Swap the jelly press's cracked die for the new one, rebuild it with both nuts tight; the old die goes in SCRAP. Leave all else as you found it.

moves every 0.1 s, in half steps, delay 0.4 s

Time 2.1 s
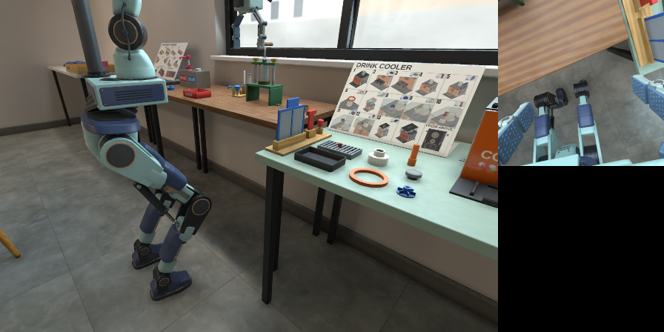C525 R499505506499600500557500418138e418404497

hold
R500494500
R500480500e500482500
R500464500e500464500
R500454500e500456500
R500452500e497458499
R500454500e498460501
R500464500e503460501
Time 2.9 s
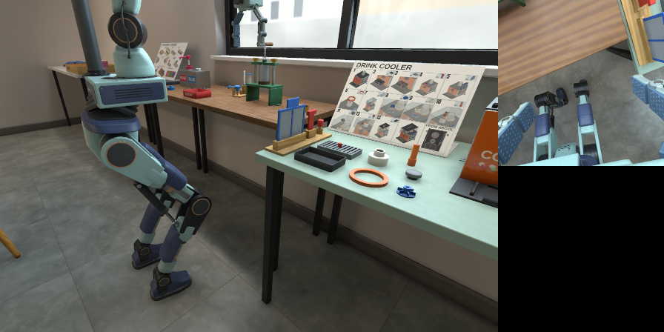C525 R499502506499600500557500418138e417403497

R500478500e504464500
hold
R500500500
hold
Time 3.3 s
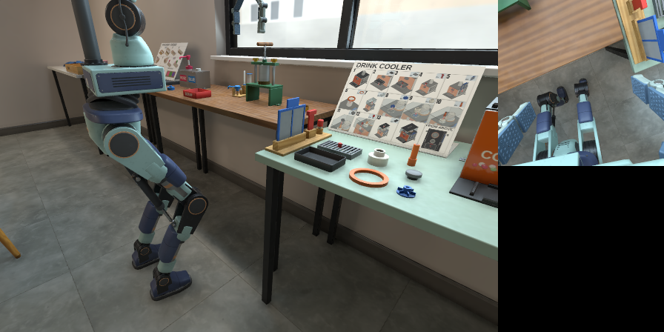C525 R499492506499600500558500418138e417393497

hold
hold
R509498518500518500460
R518498536500538500460
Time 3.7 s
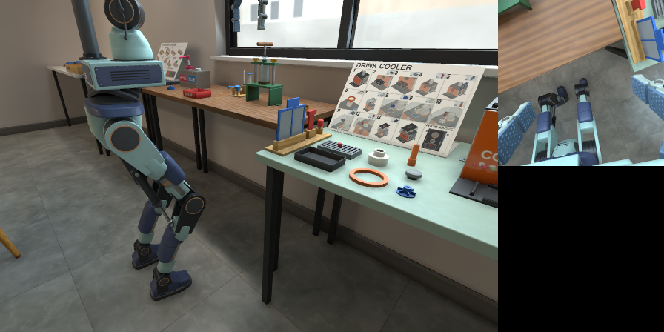C525 R499490506499600500557500418138e418389497

R526498552500564500460
R530498559502588499460
R532498563502598499460
R532498563500600500460
R532496565500602500460
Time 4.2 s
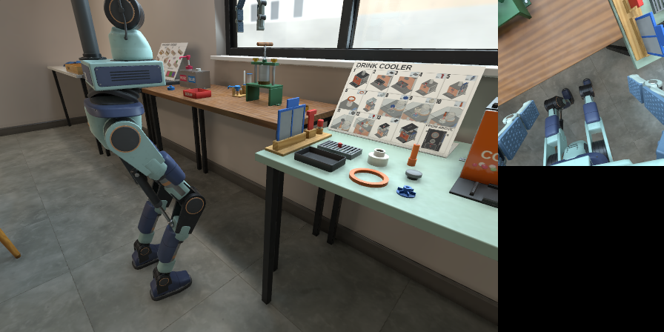C525 R501490509499600500546500411125e420389498

R531496565502604499471
R532496563502602499500
R532496563502602499500
R532498565500602500500
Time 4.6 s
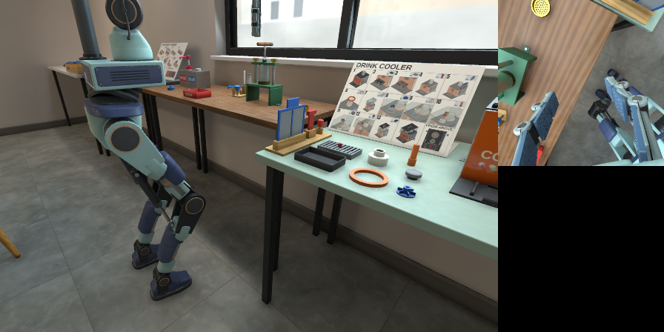C525 R508489522499600499479499402069e427392503

R531498565500602500500
R532498565501602497500
R532496563501600497500
R532496563502600499500
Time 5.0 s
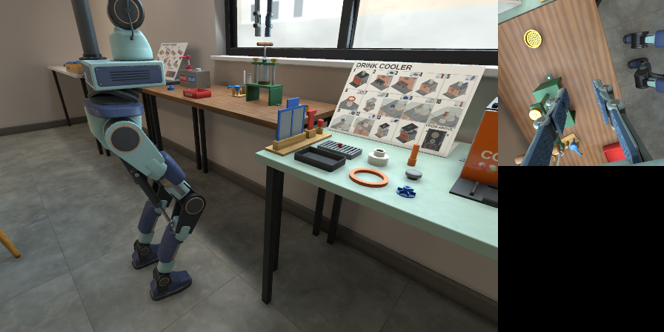C525 R515489536499600500417499445040e434396511

R532498563502602499500
R531498561500600500500
R528496560500594500500
R524498549502570499500
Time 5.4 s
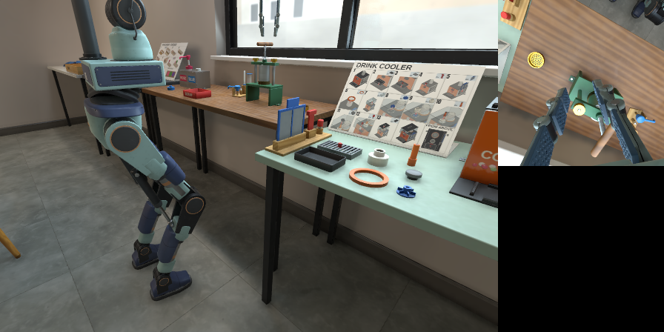C525 R522488550500600500401500517040e440402522

R517500534502544499500e514532533
R512500521500526500500e504532541
R505500513500512500500e498520530
R502500506
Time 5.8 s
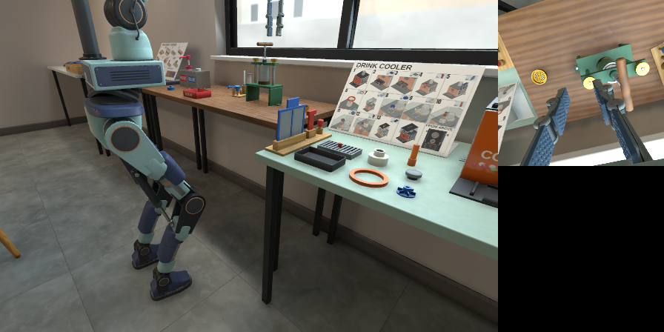C525 R529487564500600499438500579040e447411532

hold
hold
R495532498
R492562496
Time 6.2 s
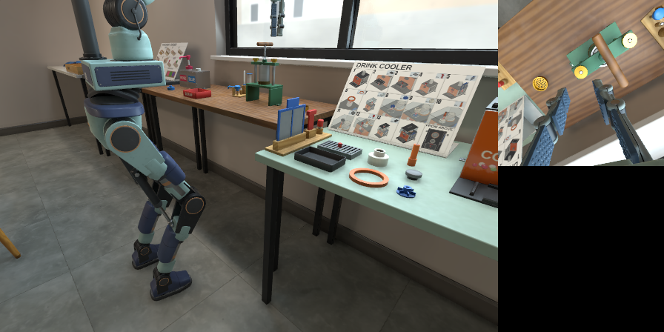C525 R531487570500600499458500591040e449417540

R492584496
R497590497
R497576499
R500556500
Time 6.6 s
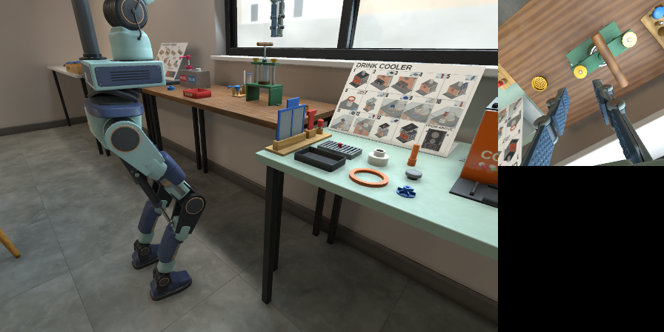C525 R531489569500600500458500591040e448417540

R500538500
R500526500
R500514500
hold
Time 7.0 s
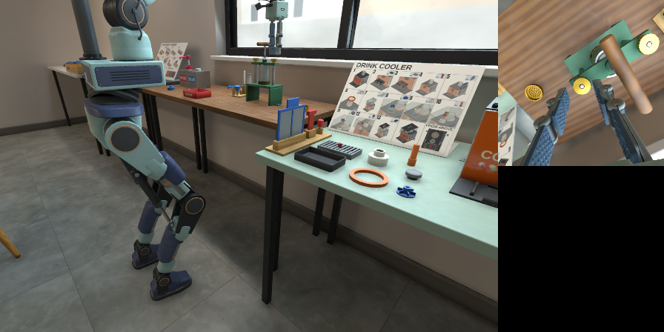C525 R530507569499600500458500591040e448419543

hold
R500498500502498499460
hold
R500500500500500500500
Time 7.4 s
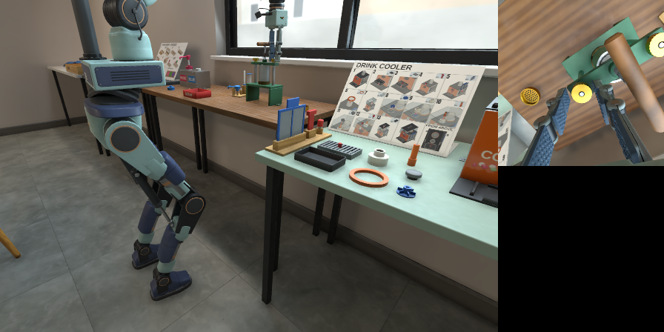C525 R530514569500600500458500591040e449421544

R500500500
hold
hold
R501500497500496500500
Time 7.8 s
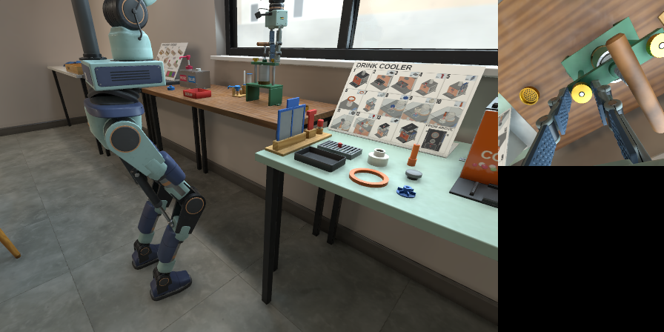C525 R530513569500600501457500590030e449420543

R501500497499466498500
R501500497499432498500
R501500497499408498500
R501500497497394499500
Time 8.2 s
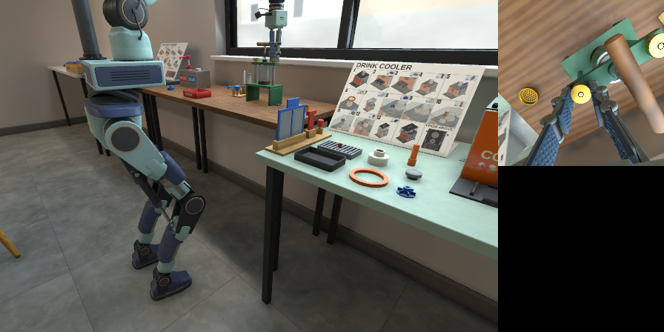C525 R530514569500600500457500590027e449420544

R501500497497390499500
R501500497499388498500
R503498497499388498500
R503498497499388498500
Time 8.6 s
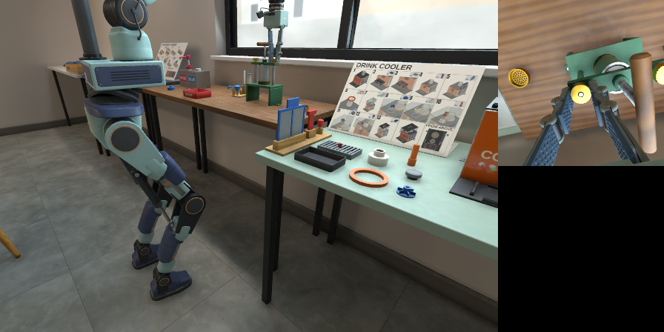C525 R530514569500600501423500564027e450419541

R503498497499388498500
R503498497499388498500
R503498497499388498500
R503498497499388498500
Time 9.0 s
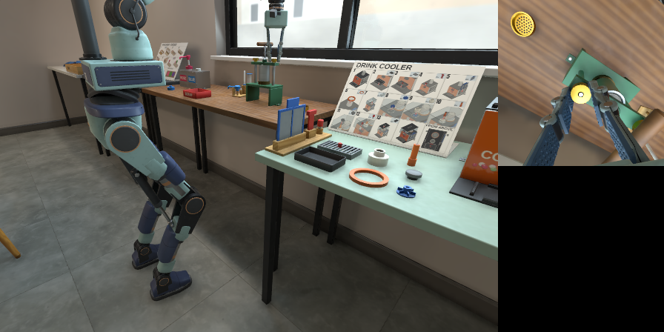C525 R530514569500600500401500487027e452418536

R503498497501390497500
R503498497501390497500
R503498497499390498500
R505498496499388498500
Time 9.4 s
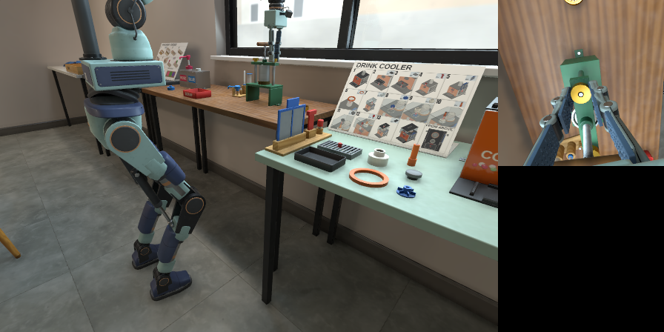C525 R529514569499600500444499417027e455417532

R505498496499388498500
R505498496499388498500
R503498497499388498500
R503498497499388498500
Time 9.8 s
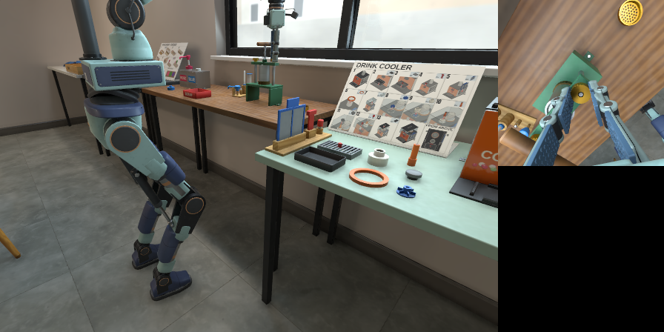C525 R529514569500600500523500403027e457416527

R503498497499390498500
R503498497499388498500
R503498497501388497500
R503498497501388497500
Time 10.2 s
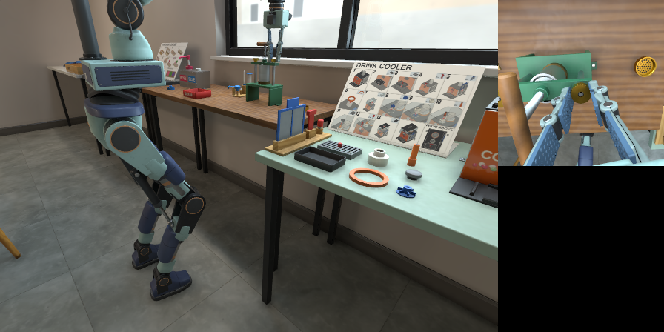C525 R529514569500600500588500452027e460417522

R503498497499388498500
R503498497499388498500
R503498497499388498500
R502498495499388498500
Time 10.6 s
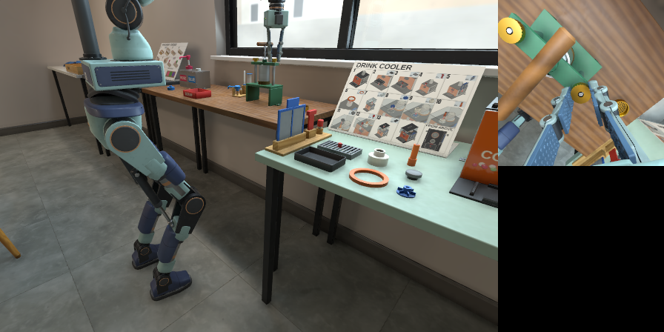C525 R529514569500600500595500532027e463418518

R502498495499388498500
R502498495499390498500
R502498495500400500500
R502498495500416500500e515512477
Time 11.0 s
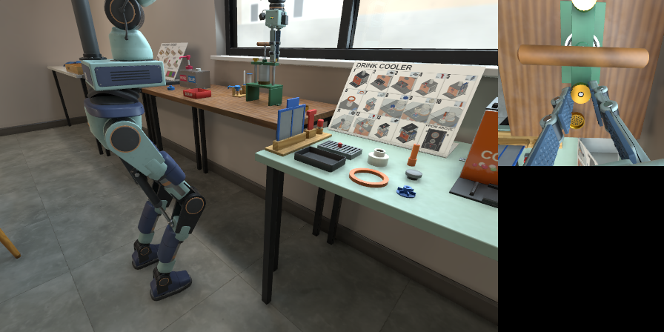C525 R530514569499600500540500592027e466420514

R502498495500452500500
R502498493500482500500
hold
hold
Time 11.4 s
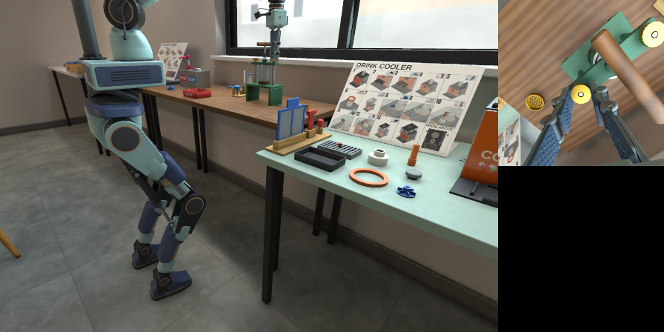C525 R530514569500600500462500592027e469422510

R502498495500500500511
hold
hold
hold
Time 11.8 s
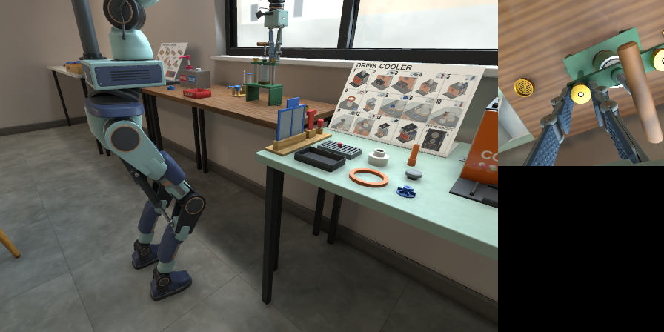C525 R530513569500600500442500582027e470423508

R498500501500506500500
R500500500500536500500
R500500500500568500500
R501500502500590500500
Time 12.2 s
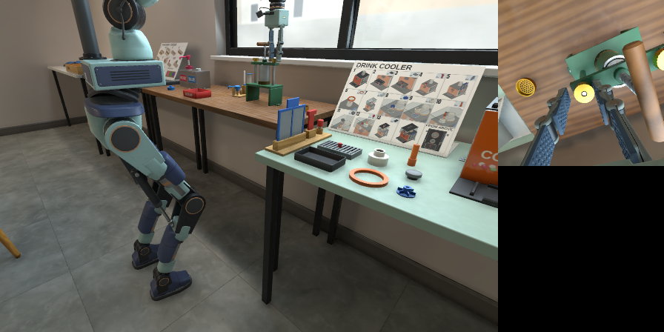C525 R530513568500600500442500582038e470423507

R498500501500604500500
R498500501500610500500
R500498500500610500500
R500500500500612500500
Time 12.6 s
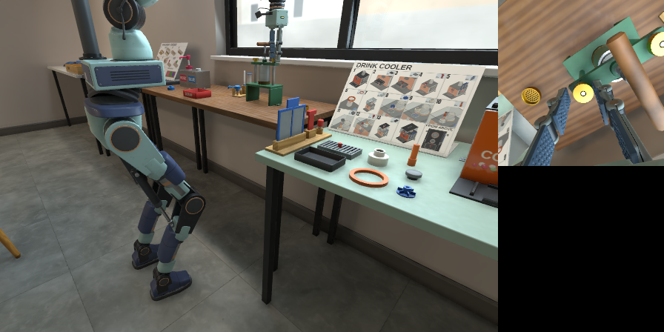C525 R530513568500600500465500594038e469422509

R501500502500612500500
R501500502500612500500
R500500500500610500500
R500500500500610500500
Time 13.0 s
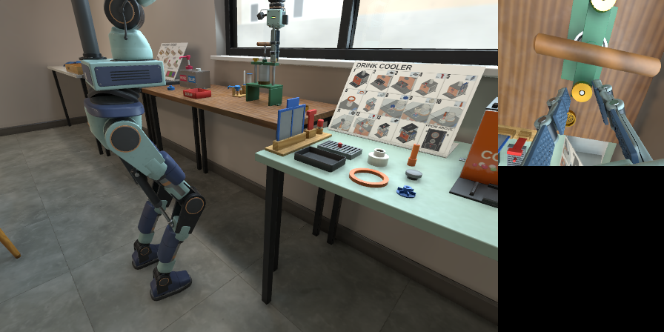C525 R530513568500600500543500590038e466419513

R498500501500610500500
R500500500500612500500
R500500500500610500500
R501500502502610499500
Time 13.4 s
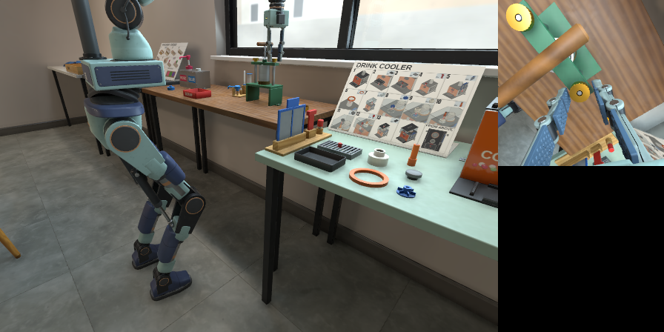C525 R530513569500600500596500528038e463418518

R499500503502610499500
R498500501501612502500
R500500500501610502500
R500500500500610500500
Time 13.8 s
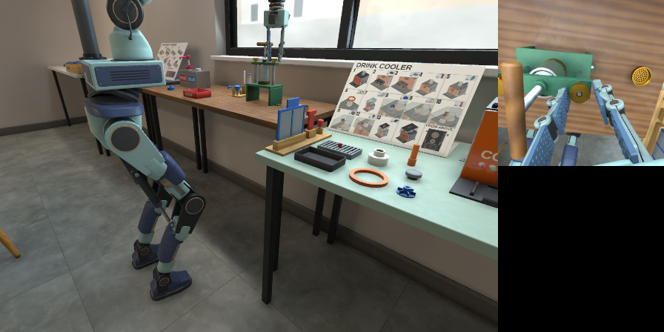C525 R530513569500600499585500447038e460417523

R500500500500610500500
R500500500500610500500
R500502500501612502500
R498502501501612502500
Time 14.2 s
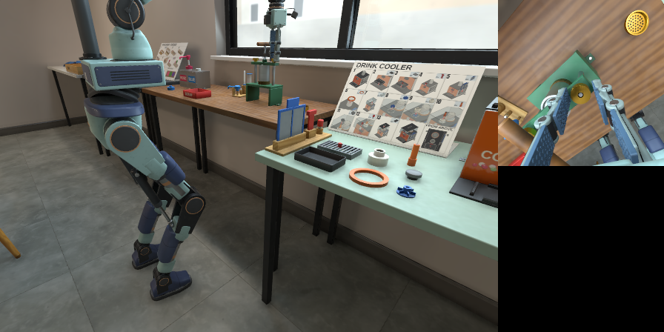C525 R530513569500600500518500402038e457416528

R500500500500612500500
R500500500500610500500
R498500501500612500500
R500500500500612500500
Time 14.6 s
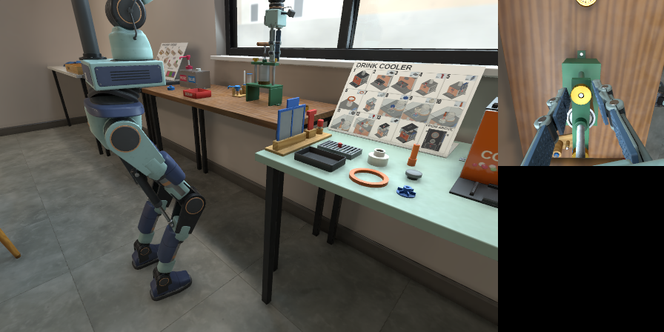C525 R530513569500600500440500420038e454417532

R500500500500610500500
R500500500500610500500
R500500500500610500500
R501500502500600500500
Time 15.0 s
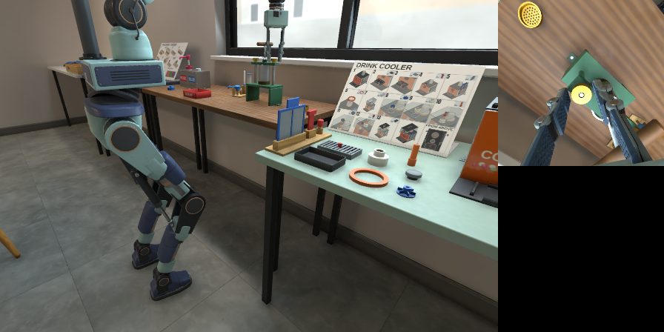C525 R530513569500600500400500491038e452418537

R500502500501582502500
R500502500500548500500
hold
R498498501500502500500
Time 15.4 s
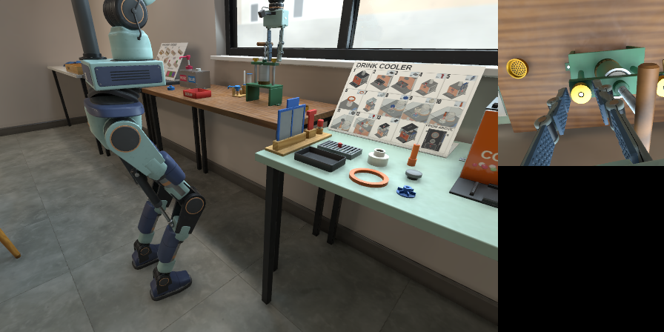C525 R530513569500600500426500567038e449419542

R500498500500500500462
R500500500
hold
hold
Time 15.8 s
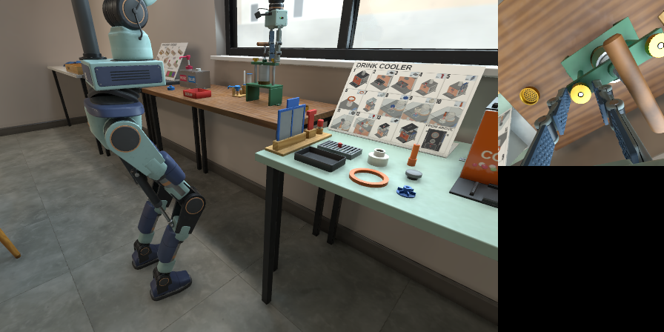C525 R530513569500600500458500591038e448421545

hold
hold
R500500500501494502500
R500500500500466500500
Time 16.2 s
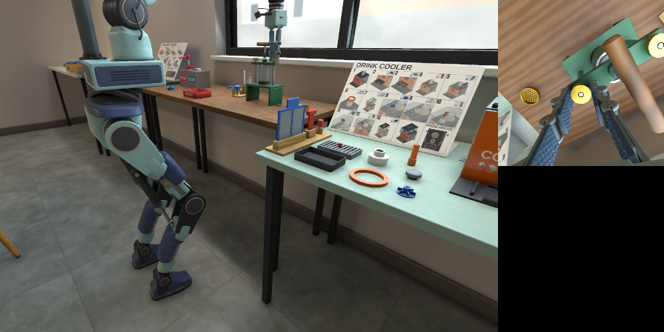C525 R530513569500600500458500591028e448420545

R500500500500432500500
R500500500500408500500
R500500500500396500500
R500500500500390500500
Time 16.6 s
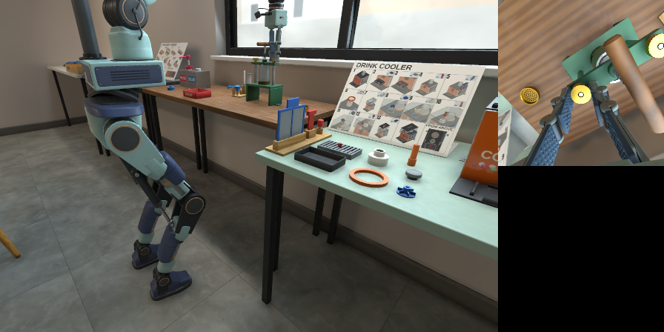C525 R530513569500600500456500590028e448421544

R500498500500390500500
R500498500500390500500
R500498500500388500500
R500498500499390498500
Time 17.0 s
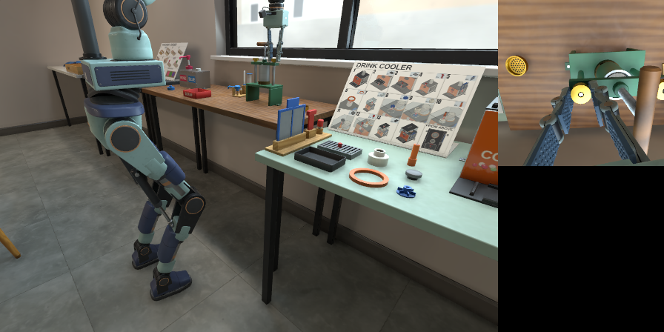C525 R530513569500600500412500547028e450419541

R502498499499390498500
R502498499500390500500
R502498499500390500500
R502498499500390500500
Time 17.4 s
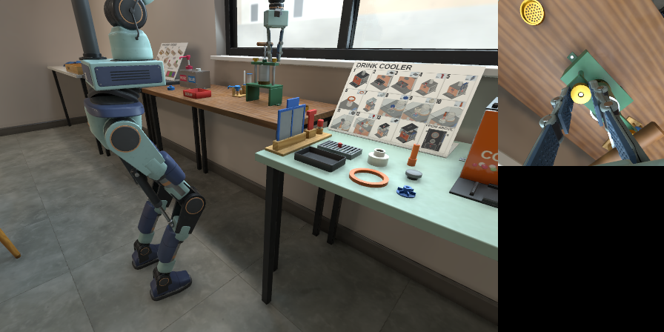C525 R530513569500600500406499466028e452418536

R502498499500388500500
R502498499500390500500
R502498499500390500500
R502498499500388500500e517502470
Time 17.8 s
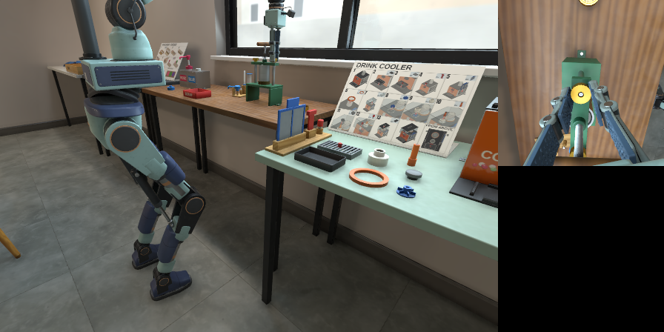C525 R529513569500600499461499408028e455417531

R502498499500388500500
R502498499500388500500
R502498499500388500500
R502498499500390500500
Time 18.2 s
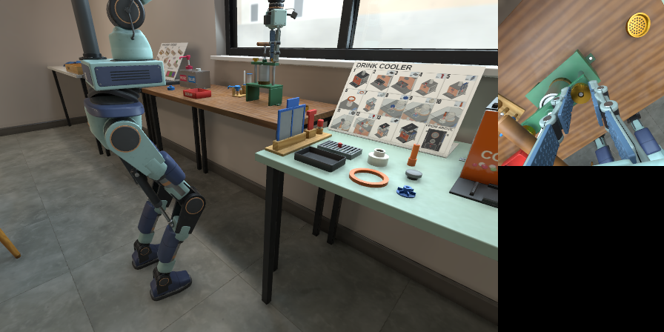C525 R529513569500600500542500409028e457416526

R502498499499390498500
R502498499499388498500
R502498499500390500500
R501498497500388500500
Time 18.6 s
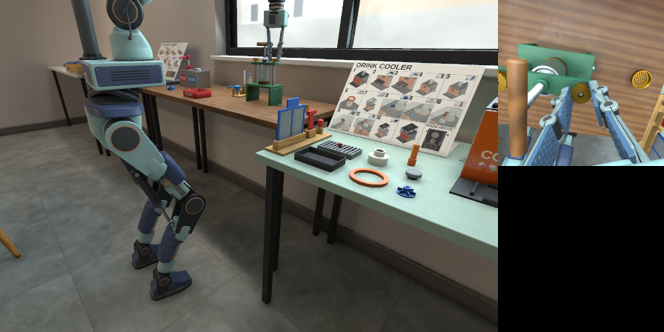C525 R529513569500600500596500471028e461417521

R501498497502390499500
R501498497500388500500
R501498497499390498500
R501498497499390498500
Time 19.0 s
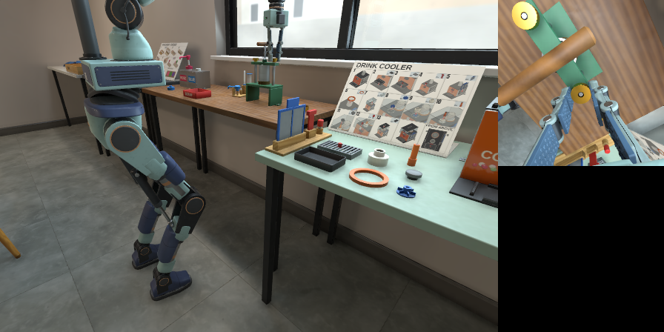C525 R529513569500600499586501552028e464418517

R501498497500392500500
R501498497500400500500
R501498497500418500500
R501498497500450500500
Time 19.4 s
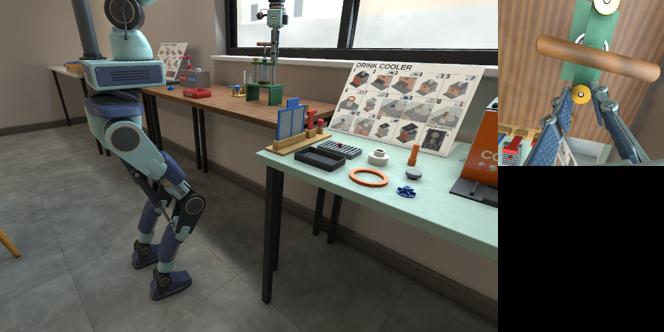C525 R529513569500600500519500598028e466420512

hold
hold
hold
R501498497500502500510
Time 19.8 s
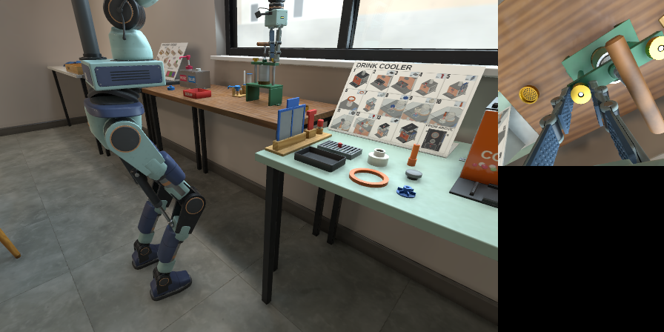C525 R529513569500600500449500586028e469422509

hold
R501498497
R498500501500500500500
R498502501500518500500
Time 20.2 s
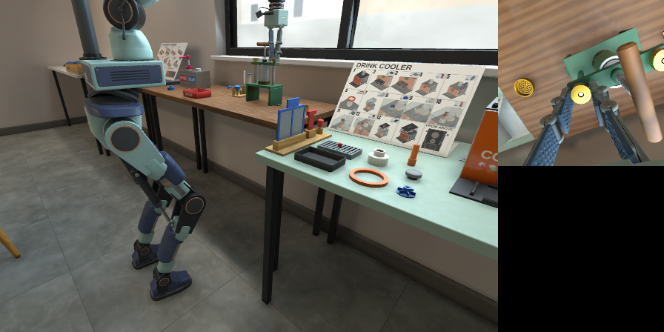C525 R529513569500600500442500582028e470423508

R500500500500552500500
R500500500500580500500
R498500501500600500500
R498502501500608500500
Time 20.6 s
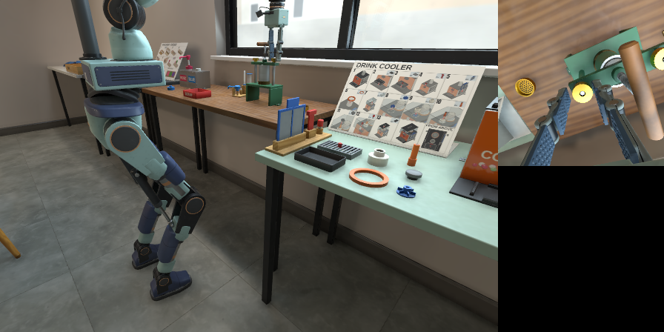C525 R530513569500600500443500582038e469422508

R498500501500610500500
R500500500501610502500
R500500500500610500500
R501500502500610500500
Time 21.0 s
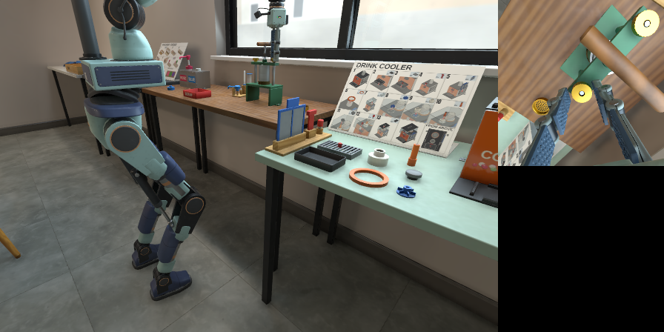C525 R530513569500600500494500600038e467420511

R499500503500610500500
R500500500500610500500e490496514
R499500498500610500500
R500500500500612500500
